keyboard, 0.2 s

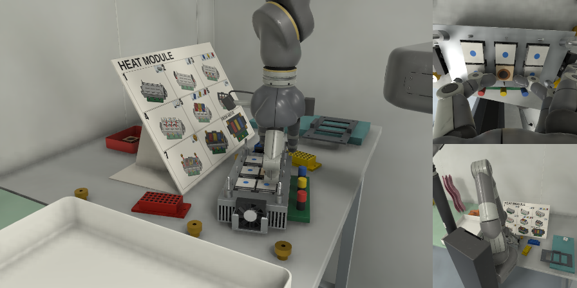R 113 304 651, 1 100 2, 23 -2 97, 32, tips 0 -29 157, 30 122 159, 0 26 161, -30 118 162. Base. Camera 361, 0 35 94, 100 0 0

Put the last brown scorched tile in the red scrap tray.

> x10 thumb 0 2 0 index 0 -1 1 middle 0 -3 0
